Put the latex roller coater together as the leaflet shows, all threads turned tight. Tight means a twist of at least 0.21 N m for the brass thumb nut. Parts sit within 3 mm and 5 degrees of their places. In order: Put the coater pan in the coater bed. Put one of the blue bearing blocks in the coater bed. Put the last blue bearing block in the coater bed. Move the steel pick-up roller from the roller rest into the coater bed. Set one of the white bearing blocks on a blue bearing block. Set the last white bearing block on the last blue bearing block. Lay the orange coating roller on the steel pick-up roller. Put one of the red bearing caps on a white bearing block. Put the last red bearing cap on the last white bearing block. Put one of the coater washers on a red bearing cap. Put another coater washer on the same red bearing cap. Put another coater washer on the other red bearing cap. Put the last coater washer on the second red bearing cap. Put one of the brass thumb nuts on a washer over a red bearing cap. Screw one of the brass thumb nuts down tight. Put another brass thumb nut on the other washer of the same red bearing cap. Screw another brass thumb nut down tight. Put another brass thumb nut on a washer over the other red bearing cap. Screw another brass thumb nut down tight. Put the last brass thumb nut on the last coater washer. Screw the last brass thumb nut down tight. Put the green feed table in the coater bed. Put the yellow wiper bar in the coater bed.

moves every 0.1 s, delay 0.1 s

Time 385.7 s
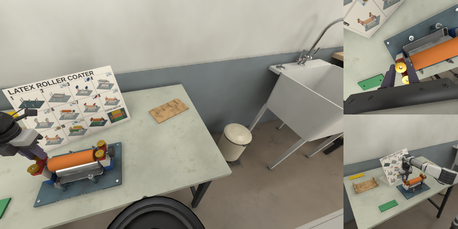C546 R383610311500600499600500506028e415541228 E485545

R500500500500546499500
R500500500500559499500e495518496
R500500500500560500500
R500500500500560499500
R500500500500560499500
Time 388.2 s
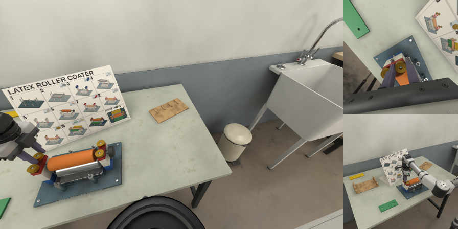C546 R383610311500600499524501597028e409565226 E485545

R501501500500560500505
R500501500500552500500
R500500500499514500500e499505502
R500500500499471500500
R500500500500446500500
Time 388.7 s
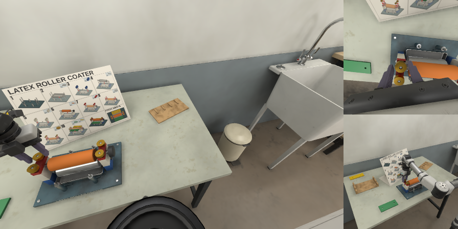C546 R383610311500600499577500563033e409567227 E485545

R500500500500440500500
R500500500500440500500
R500500500500440501500
R500500500500440501500
R500499500500440500500
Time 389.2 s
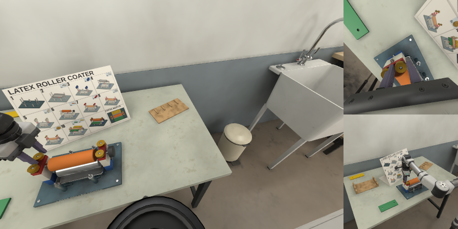C546 R383610311500600499485501599033e409565226 E485545

R500500500500440500500
R500500500500441500500
R500500500500441501500
R500499500500440501500
R500500500500440500500
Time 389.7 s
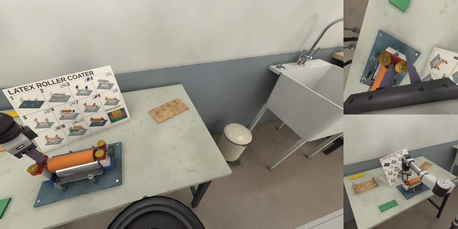C546 R383610311500600499407501537033e410561226 E485545

R500500500500440500500
R499500500500440501500
R500500500500440501500
R500500500500440501500
R500500500500441500500
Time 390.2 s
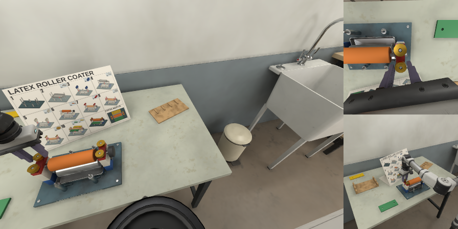C546 R383610311500600499422499438033e411557226 E485545

R500500500501441500500
R500500500501440501500
R500499500500440501500
R500499500500440500500
R500500500500440500500
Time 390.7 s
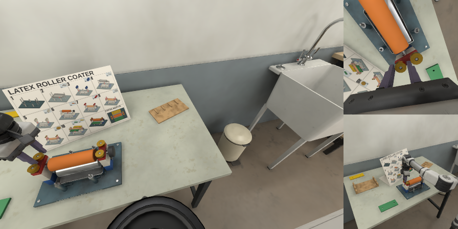C546 R383610311500600499504499400033e412552226 E485545

R500500500500440500500e503491500
R500500500500441500500
R500500500500441500485
R500499500500440501500
R500500500500444501500
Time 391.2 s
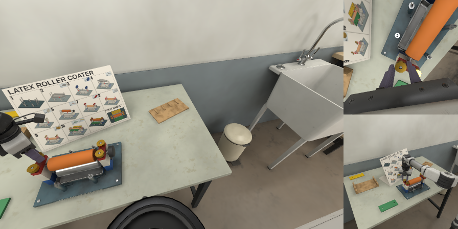C546 R384610310501600499593499462033e414545227 E485545

R500500500500464500500
R500500500500485499500
hold
R500500500500500500500
hold
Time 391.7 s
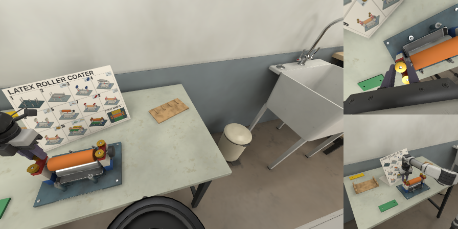C546 R383610310500600499600500505029e414542227 E485545

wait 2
R500500500500523500500
R500501500500546500500
R500501500500559500500
R500501500500560499500e495517497
R500501500500560499500
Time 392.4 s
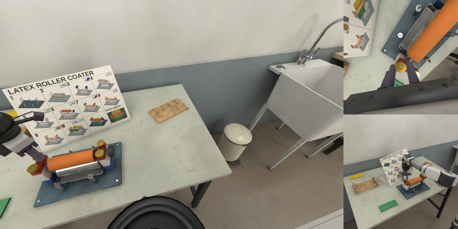C546 R383610311500600499578499438029e413547226 E485545

R500501500500560499500
R500501500499560500500
R501501500499559500500
R501501500499559500500
R501501500499560499500
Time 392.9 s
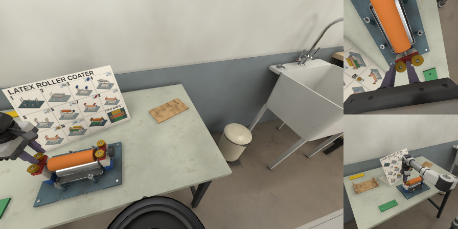C546 R383610311500600499486499401029e411553226 E485545

R500501499499560499500e497514500
R500501499499560499500
R500501499500560500500
R501501499500560500500
R501501499500560499500
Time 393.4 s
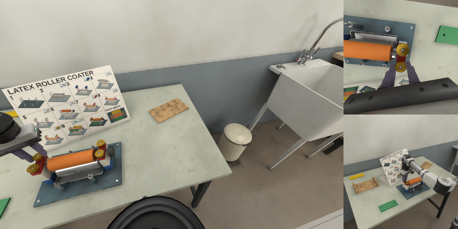C546 R383610311500600499412500453029e410558226 E485545

R501501499499560499500
R500501499499560499500
R500501499499560499500
R500501499499560499500
R500500500500495500500
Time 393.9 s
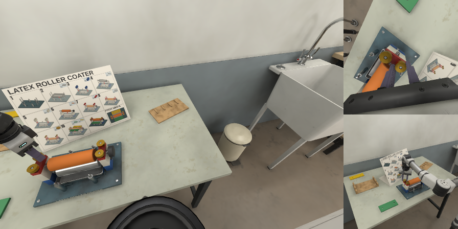C546 R383610310500600499421501561030e410562226 E485545

hold
hold
hold
hold
R500500500500505500500
R500500500500510500500
